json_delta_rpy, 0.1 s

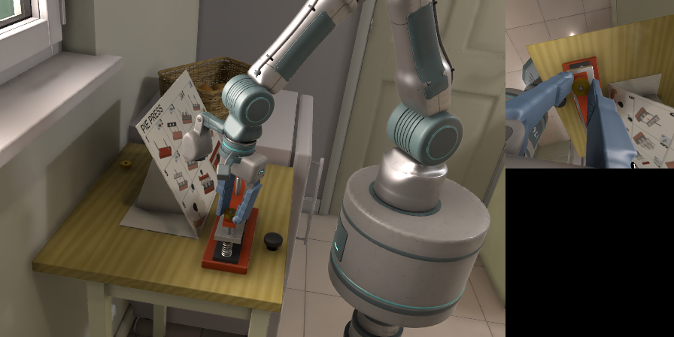R 440 214 144, 9 -4 -100, 88 -46 10, 28. Base. Camera 348 1070 710, 5 -88 -47, -99 -11 11

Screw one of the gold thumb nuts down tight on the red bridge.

{"arm": {"position": {"x": 0.0, "y": -0.3, "z": 0.0}, "rotation": {"roll": -0.2, "pitch": 0.1, "yaw": -0.8}, "grip": 0.22}}
